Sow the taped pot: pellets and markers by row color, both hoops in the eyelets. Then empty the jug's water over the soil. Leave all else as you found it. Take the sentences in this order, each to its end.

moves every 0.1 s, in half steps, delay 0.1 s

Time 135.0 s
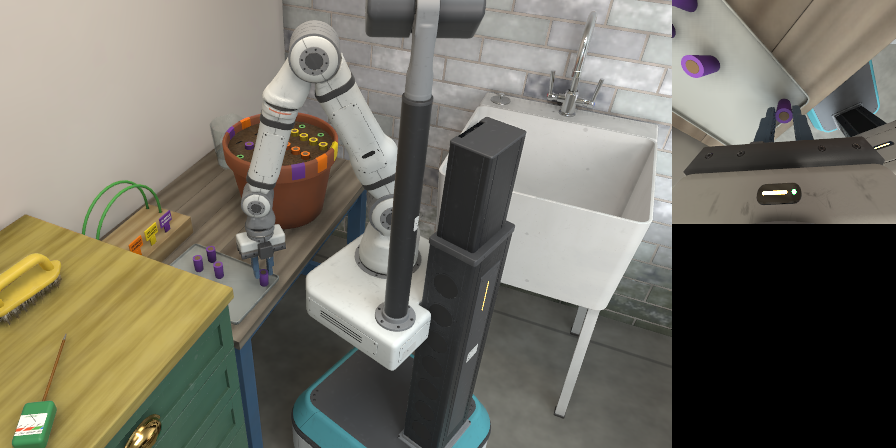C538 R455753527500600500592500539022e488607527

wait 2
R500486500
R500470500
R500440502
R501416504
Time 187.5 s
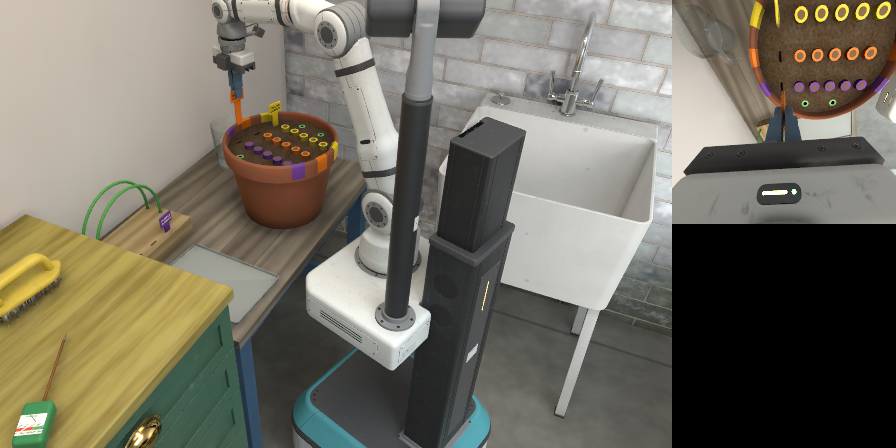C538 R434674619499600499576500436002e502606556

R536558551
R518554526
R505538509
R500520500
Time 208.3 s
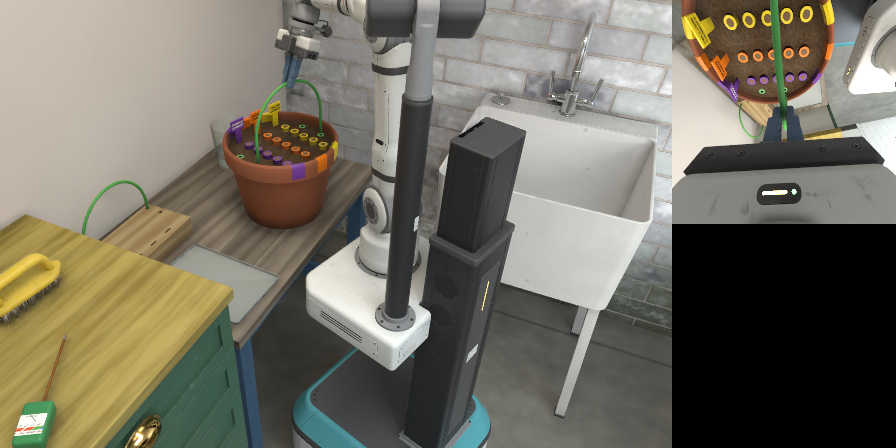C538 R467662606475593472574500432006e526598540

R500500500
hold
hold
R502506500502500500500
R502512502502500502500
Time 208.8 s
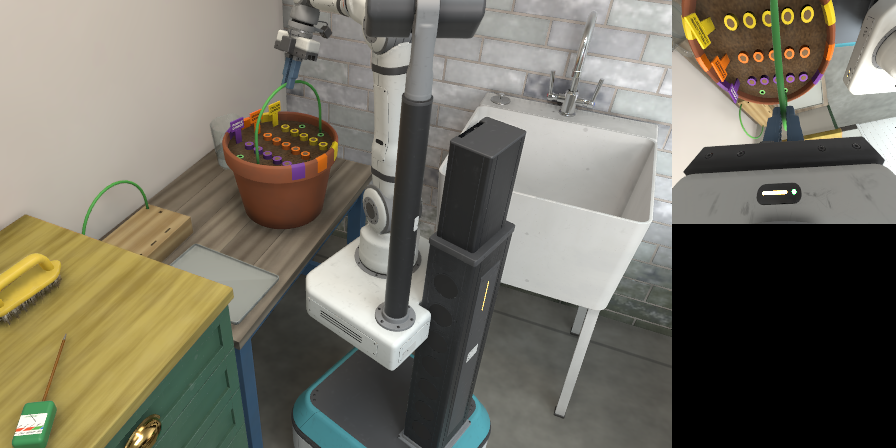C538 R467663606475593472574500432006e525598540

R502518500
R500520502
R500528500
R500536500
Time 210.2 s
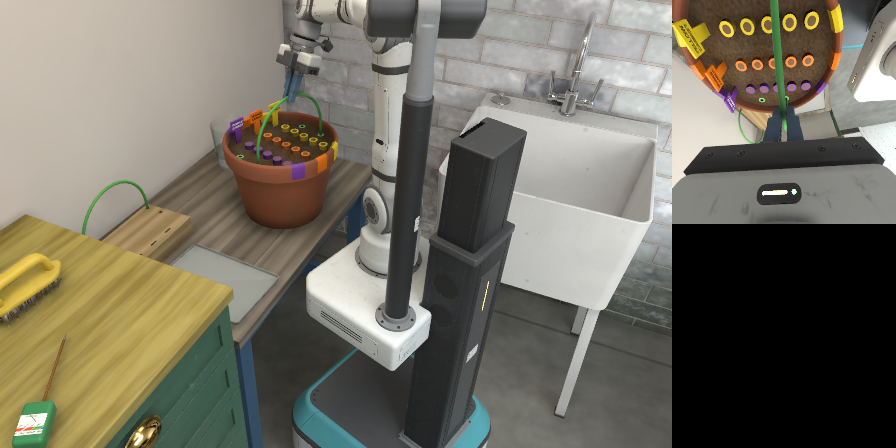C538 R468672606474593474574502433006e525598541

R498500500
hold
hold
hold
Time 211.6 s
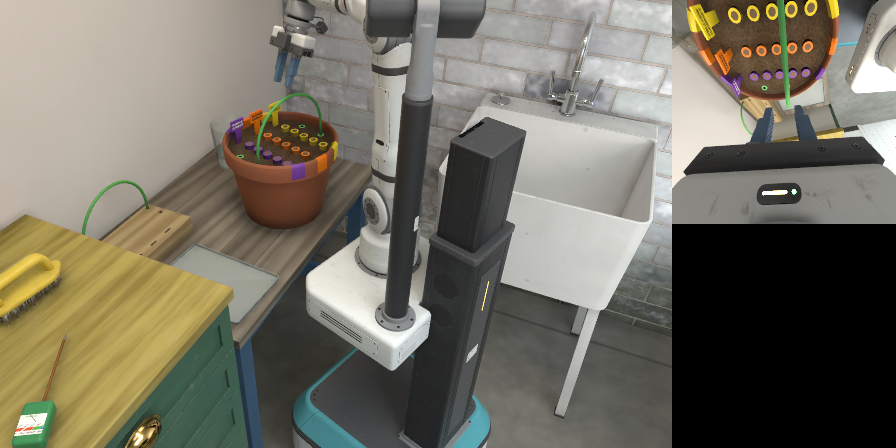C538 R463658605475593474574501433029e525598540

R389512460498492500500
R391526458500492502500
R391536460500492502500
R391542462500492502500
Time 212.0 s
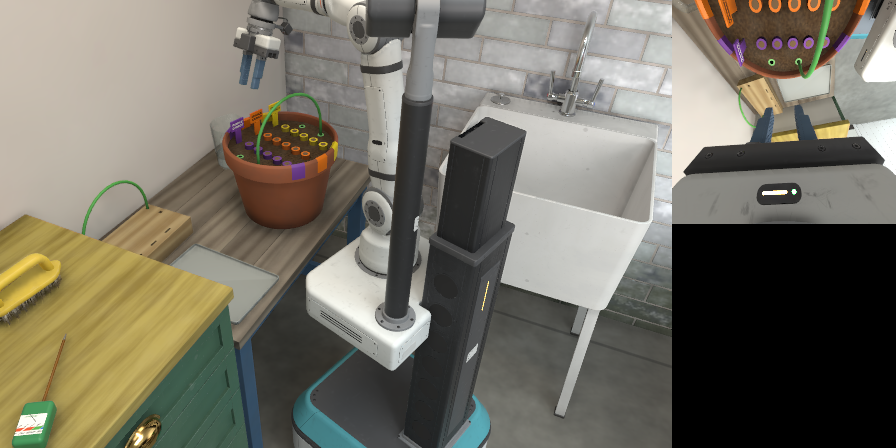C538 R441659596477593472578500438029e517599544

R393544461498492500500
R393546461498492500500
R393546461498492502500
R393546461500492502500
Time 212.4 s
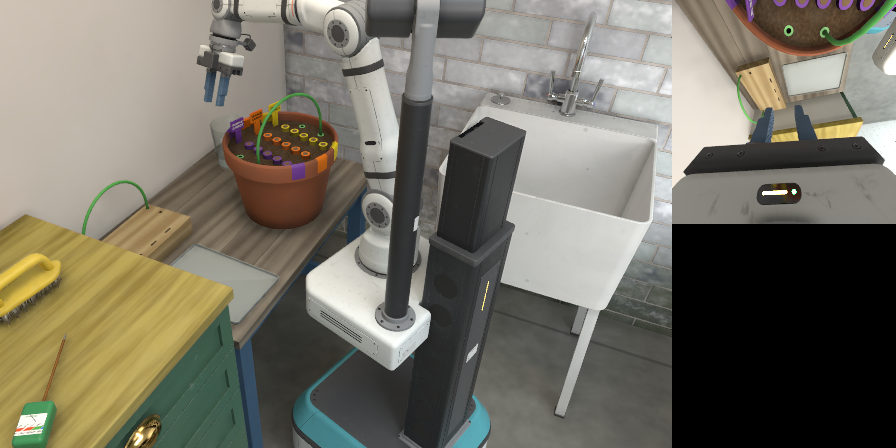C538 R419668588479593470582500442029e505603549

R393544461500492502500
R395544461500492500500
R395546463498492500500
R395546463498494502500
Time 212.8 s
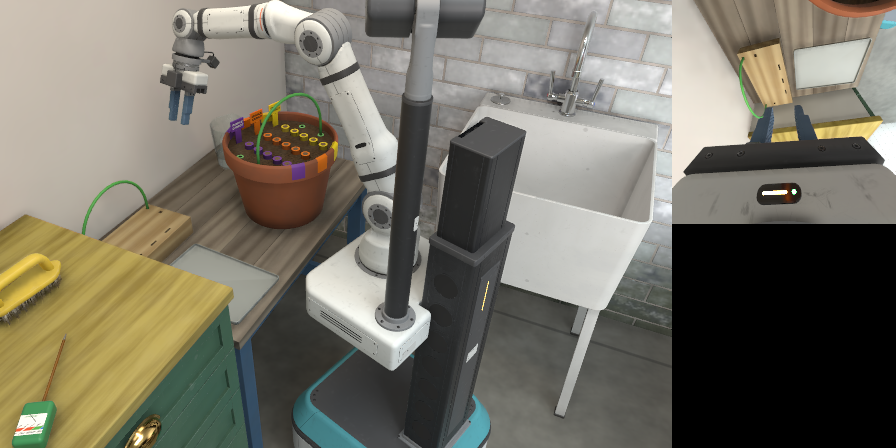C538 R398677580481593469585500447029e490610552

R393546463500494502500
R395546461500492502500
R395548461500492500500
R399552462500492500500
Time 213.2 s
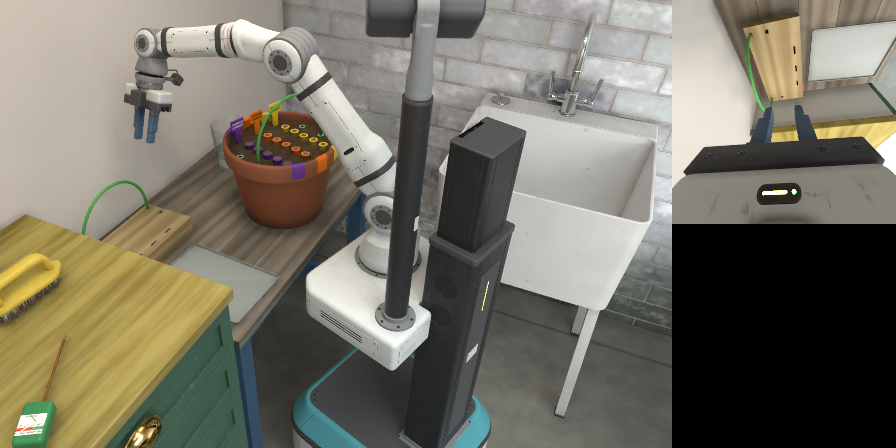C538 R377686573482593468588500452029e472621554

R404558466500494502500
R421566471498494502500
R440570479
R468556489500498500500
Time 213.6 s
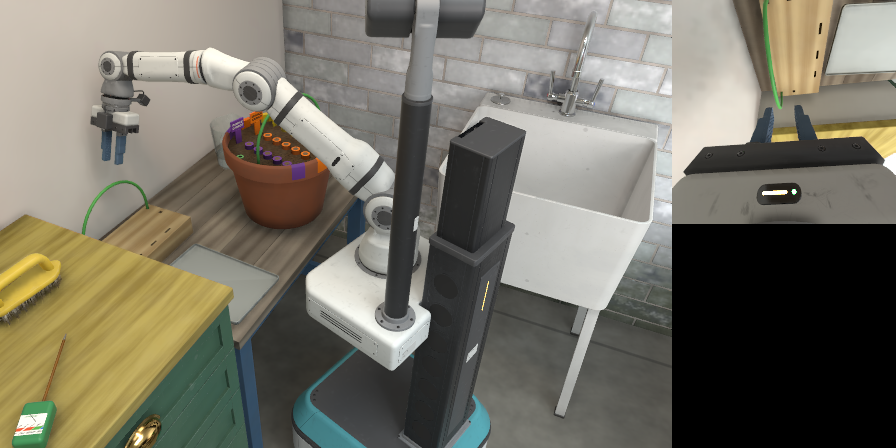C538 R357698566484593466590500456029e455638555

R487538496
R498518500500500502500
hold
hold
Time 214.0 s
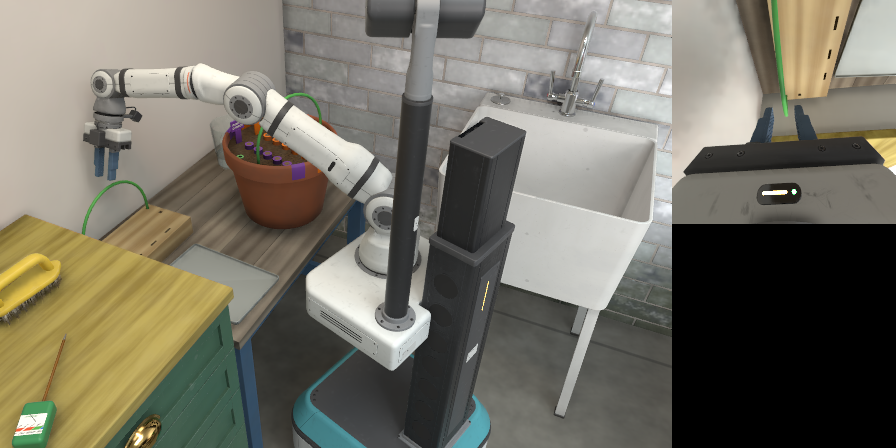C538 R353707564484593466590500457029e451644555

R502500500
hold
hold
R500498500
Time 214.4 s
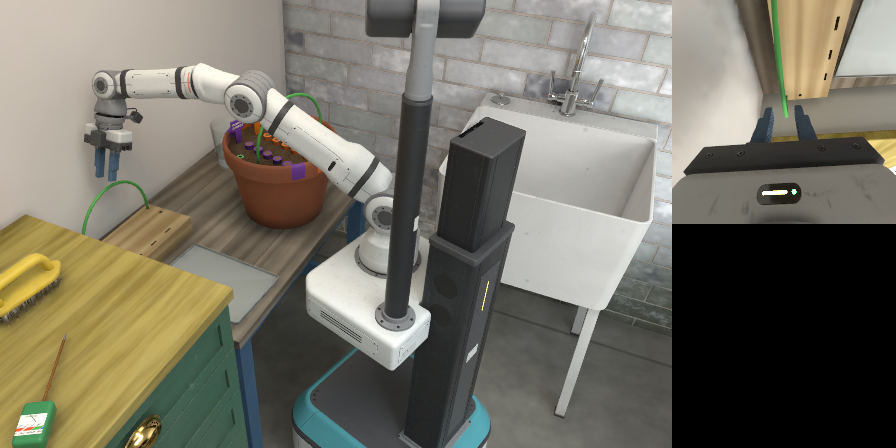C538 R353707564484593466590500457029e451644555

R500502498
R499512494500498500500
R497524492
R497536492500498500500
R497538496
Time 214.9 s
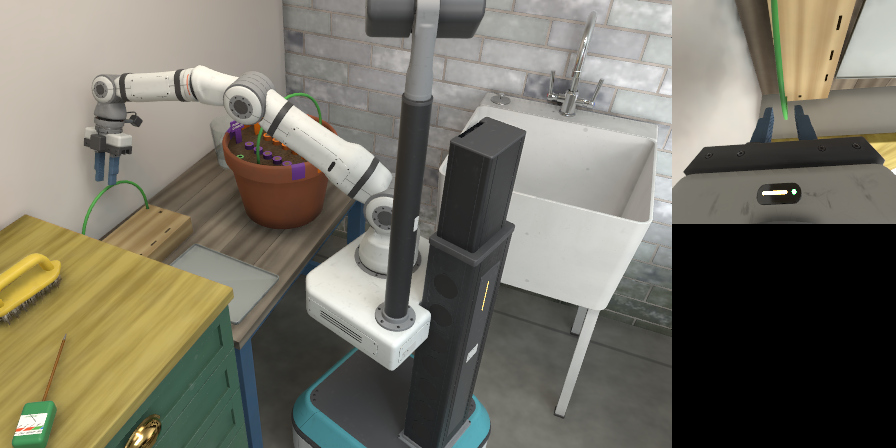C538 R353710563484593466591500458029e451645555

R500532498
R500518500
hold
hold
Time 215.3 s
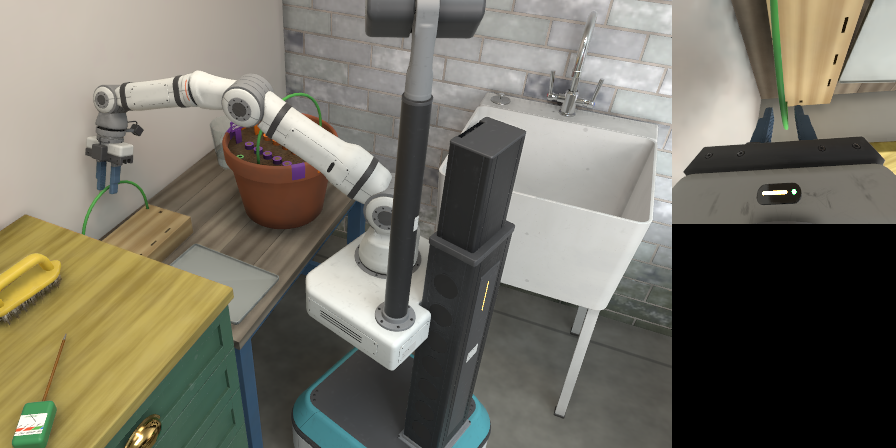C538 R353716563484593466591500458029e450646555

R500500500500500500470
hold
hold
hold
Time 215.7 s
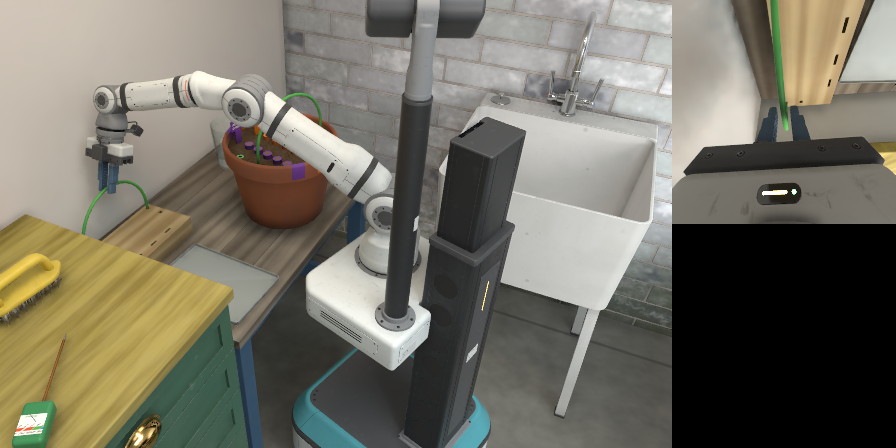C538 R353716563484593466591500458013e450646555

hold
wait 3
R502496500
R502490500e500490500
R500478500e500480500
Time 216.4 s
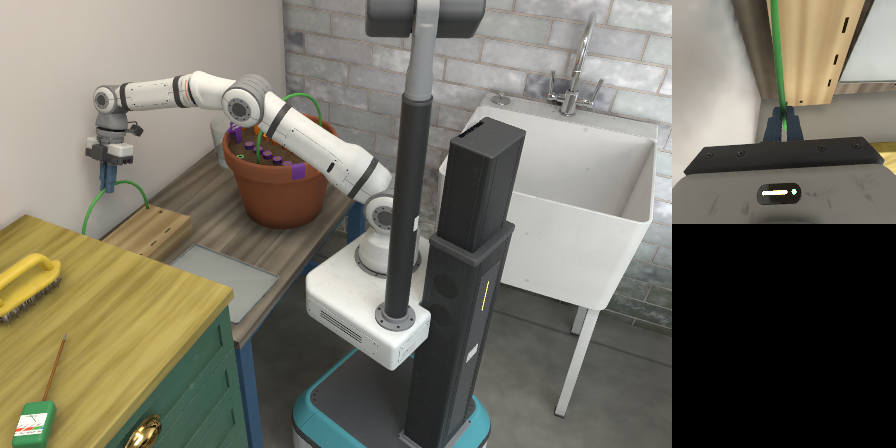C538 R353716563484593466591500458006e450646555

R500466500e498468500
R500458500e500460500
R500448500e500456500
R500446500e500456500
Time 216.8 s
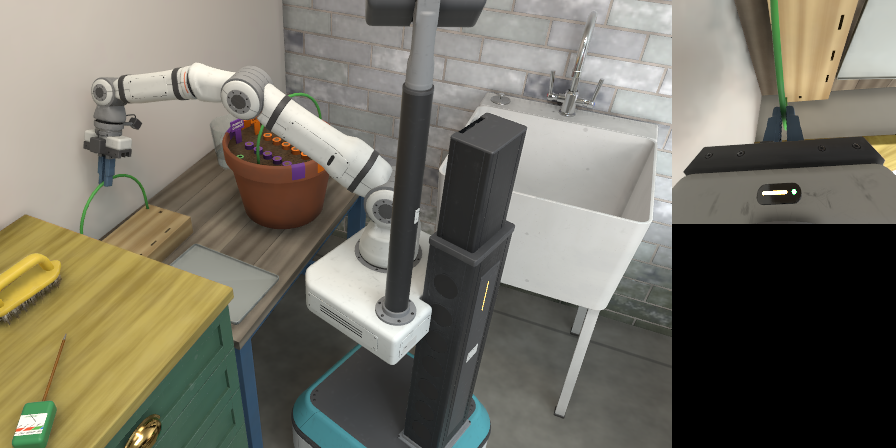C538 R353710563484593466591500458006e450640555

R500450500e500456500
R502456500e500456500
R500458500e500458500
R500458500e500458500
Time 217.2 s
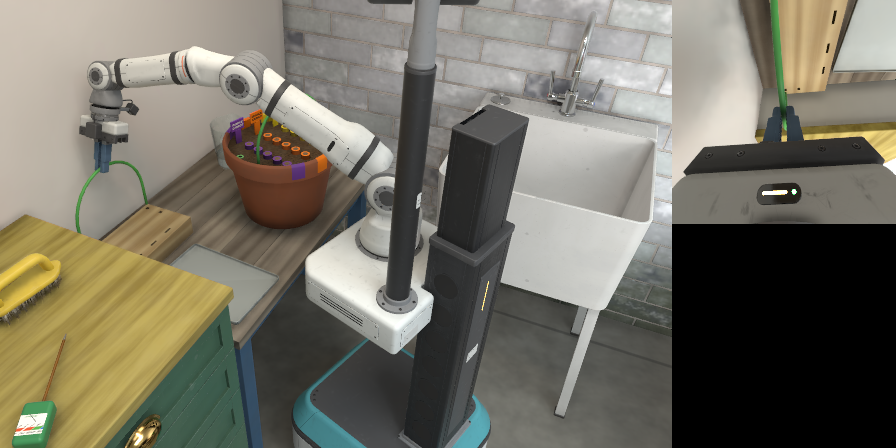C538 R353700563484593466591500458006e450631554

R500458500e498458500
R502456500e500456500
R502456500e500458500
R500458500e500460500
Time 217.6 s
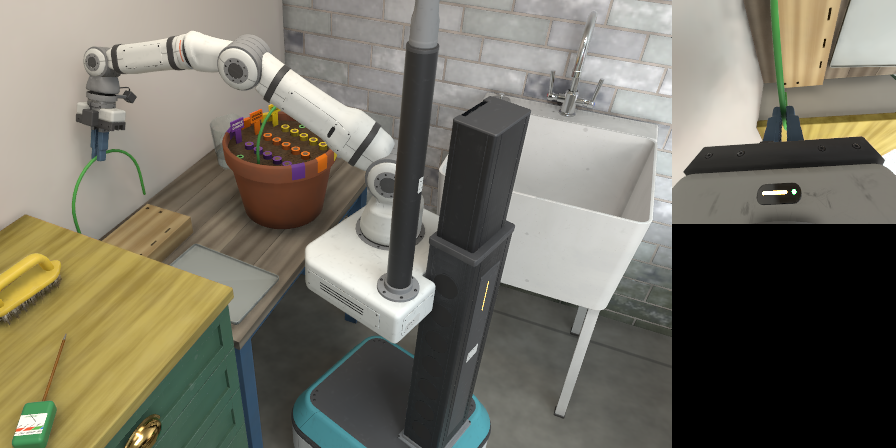C538 R353691563484593466591500458006e450623554

R500460500e498462500
R500462500e498462500
R500462500e498460500
R500458500e498458500
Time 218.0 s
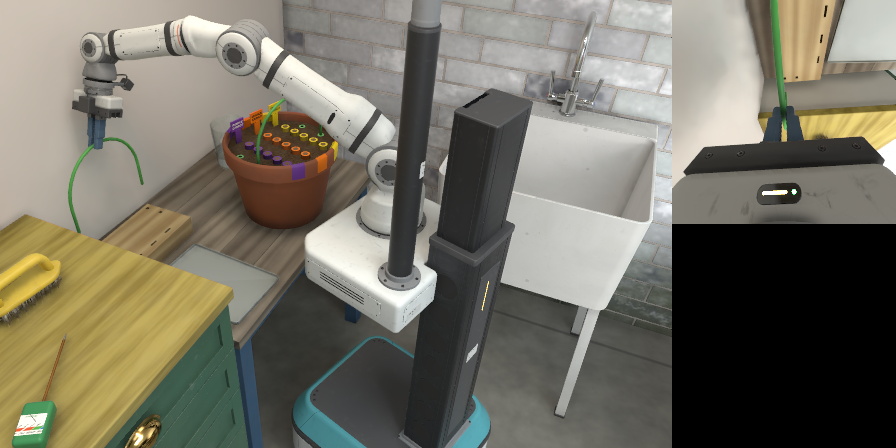C538 R353683563484593466591500458006e450615554

R500456500e500456500
R502454500e500456500
R502458500e500458500
R500460500e500460500
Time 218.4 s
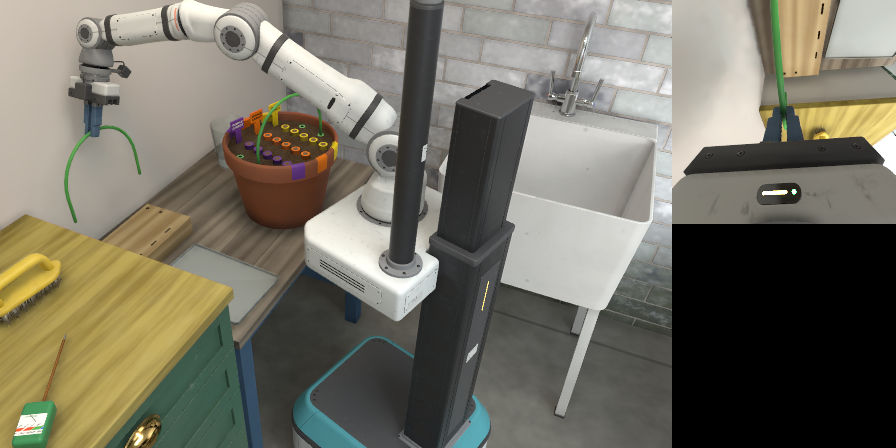C538 R353675563484593466591500458006e450606555

R500460500e498460500
R500458500e498458500
R502462500e498458500
R500470500e498462500
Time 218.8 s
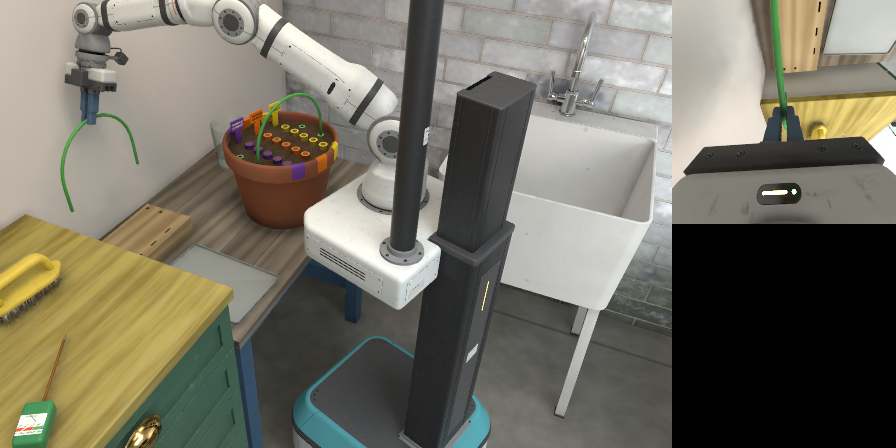C538 R353667563484593466591500458006e450598555

R500482500e498476500
hold
hold
hold
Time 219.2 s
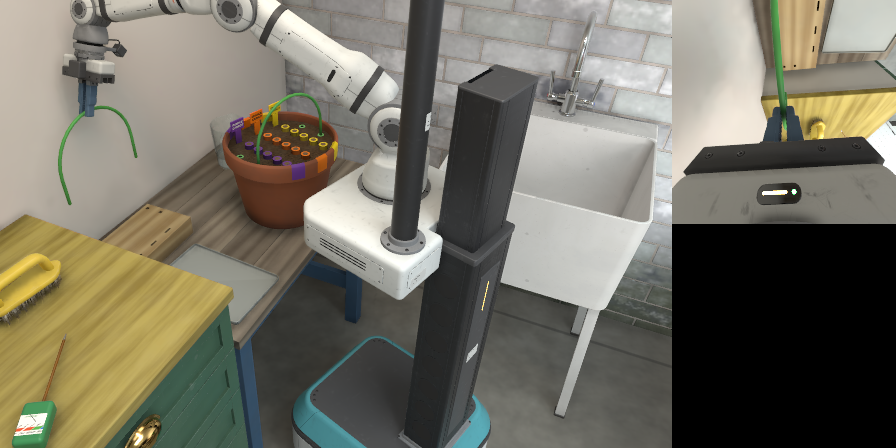C538 R353663563484593466591500458006e450592555

hold
hold
R504488501
R513474506
R535462519500502500500
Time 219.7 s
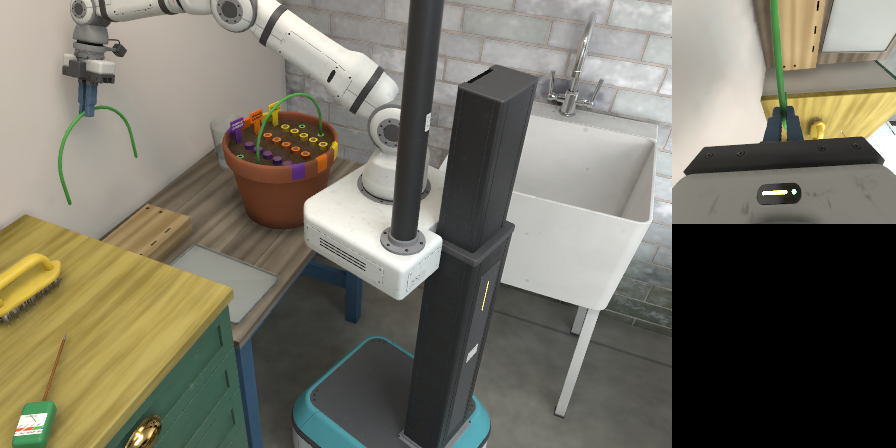C538 R353662563484593466591500458006e450592555

R560456534500506500500
R581456545500508500500
R596462550500508500500
R601470554500508498500
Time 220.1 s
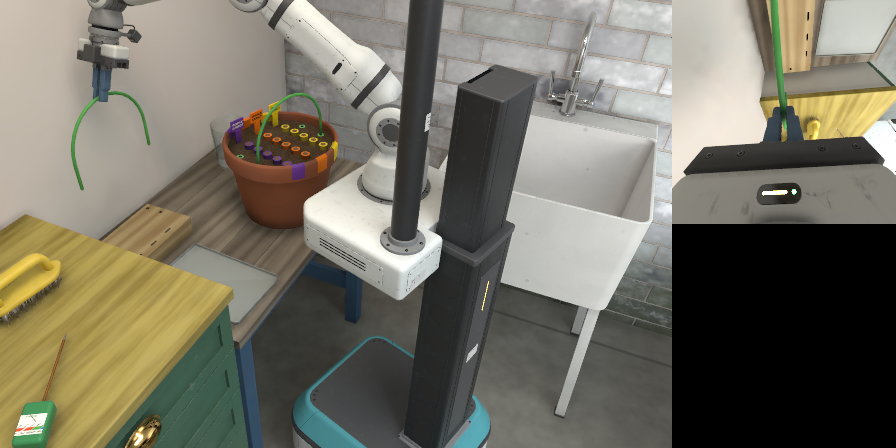C538 R363654569483593466589500455006e459580556

R602476558500508498500
R602478558500508498500
R602480558500510500500
R601478556502510500500
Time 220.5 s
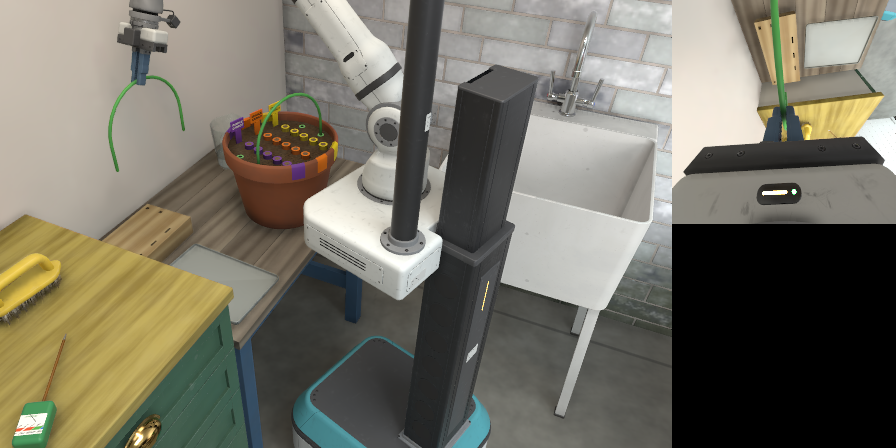C538 R384649580481593467587500450006e474567558

R601480556502508498500
R602480558500508498500
R602480558500508498500
R602480558500510500500
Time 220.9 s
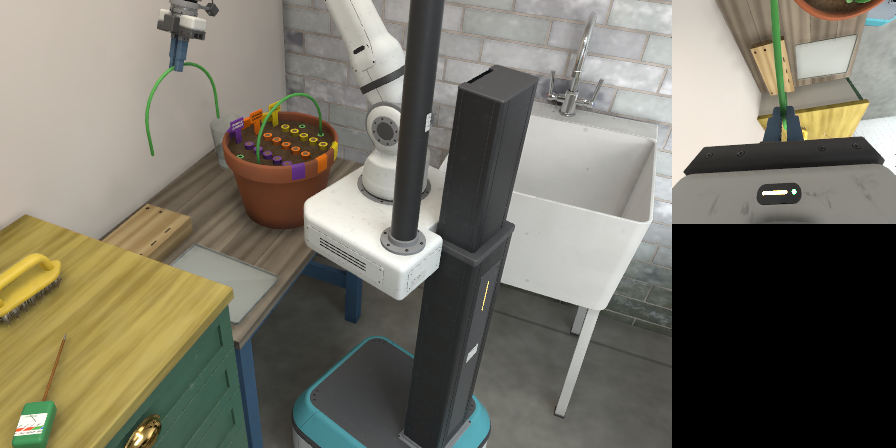C538 R404645592479593469583500445006e488559559

R603482555502510500500
R604488557500508500500
R602494558500508498500
R602504558500508498500
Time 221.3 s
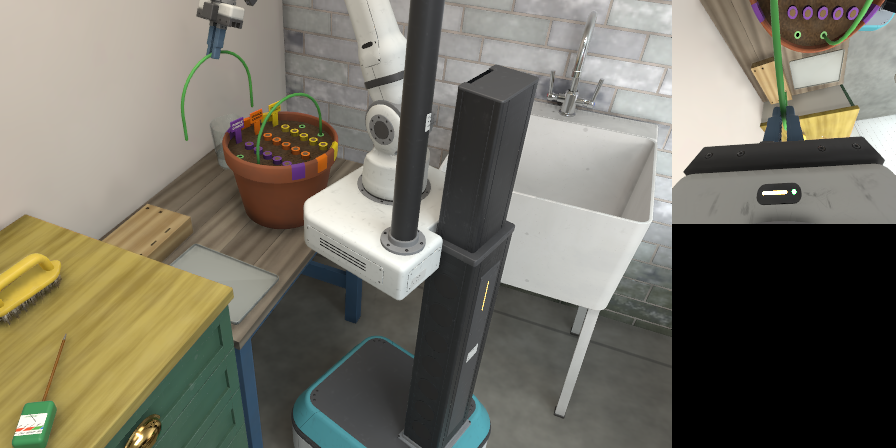C538 R425641603476593470579501439006e501553559

R599516556502508498500
R593538553500508500500
R580560547500508500500
R556578534500506498500
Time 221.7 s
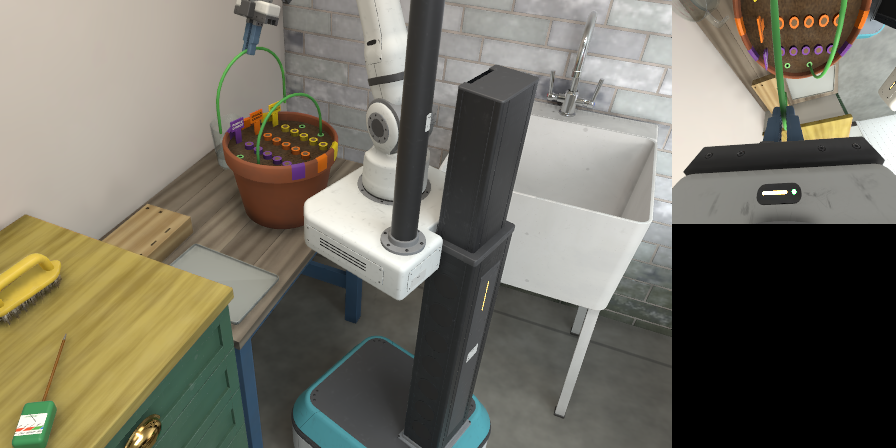C538 R445645614475593472576500435006e509552561

R533582519
R513564508
R505542503
R500518500
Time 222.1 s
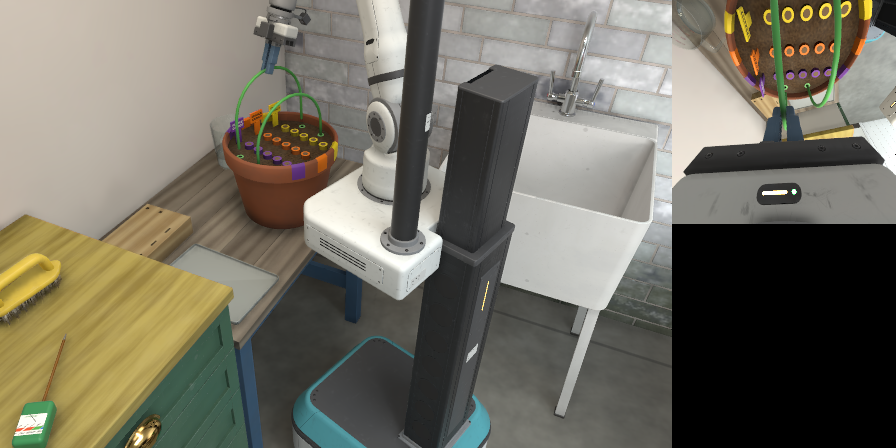C538 R453660619475593472574499433006e508555568

R500508498
hold
R500500500
hold
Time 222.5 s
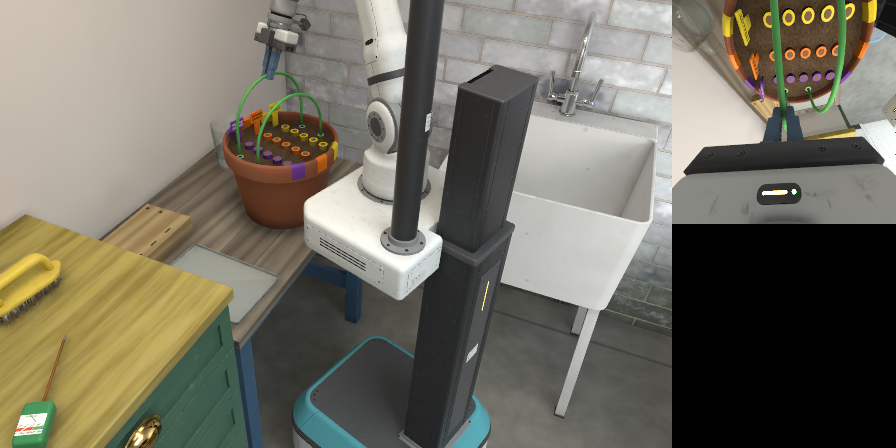C538 R453663619475593472574500433006e508555569

hold
R500504498500502502500
R502510498
R502514498502500502500
R500516500
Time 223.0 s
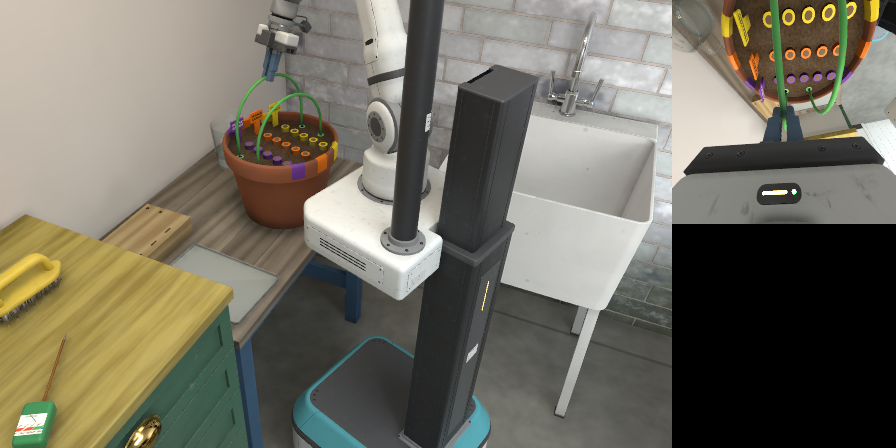C538 R453664619474593472573500432006e508555569

R500522500
R500526500
R500530500
R498532500
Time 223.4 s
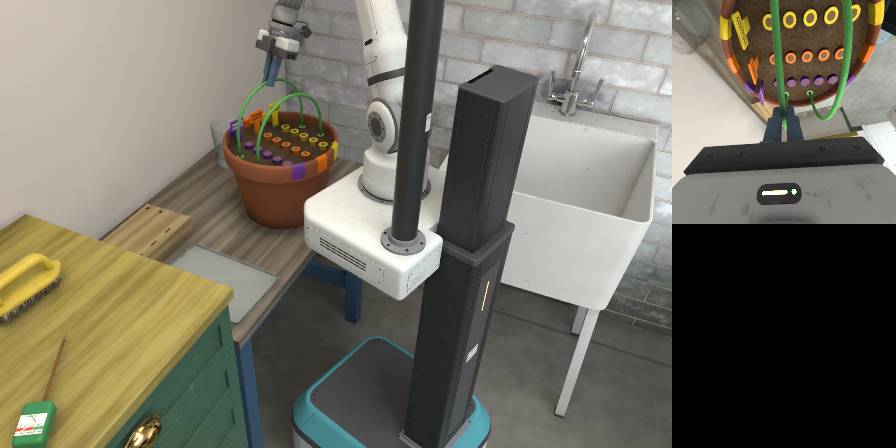C538 R454668619474593473574501432006e507556571

R500530500
R500526500
R500522500
R500524500
